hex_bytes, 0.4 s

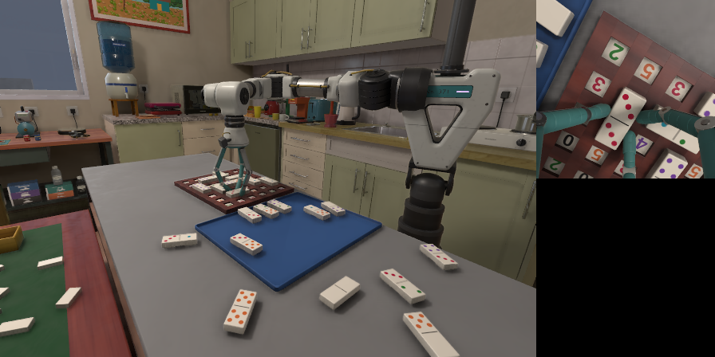R -96 302 820, 1 100 1, -68 0 73, 30, tips 0 -27 199, 13 13 198, -13 13 197. Base. Camera 330, 1 30 95, 100 -2 0

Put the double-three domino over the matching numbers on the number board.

8187D26EE8037FB7D5C1B8007BD80286F826809791826809800800800
